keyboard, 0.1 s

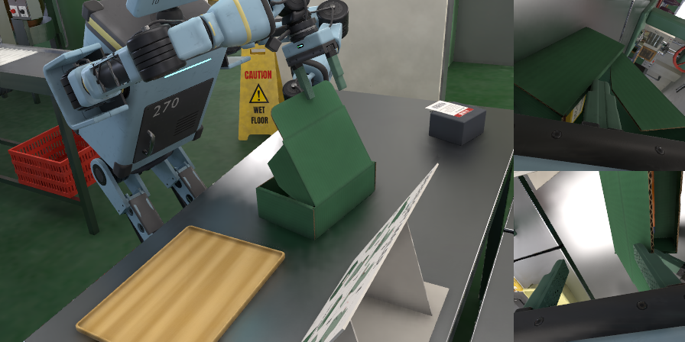R 116 414 1113, 31 91 -26, -68 40 61, 83. L 150 614 1227, 41 38 -83, 32 -91 -26, 0. Base. Camera 710, -4 48 88, 100 8 0

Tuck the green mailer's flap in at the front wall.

R> a8 f10 w7
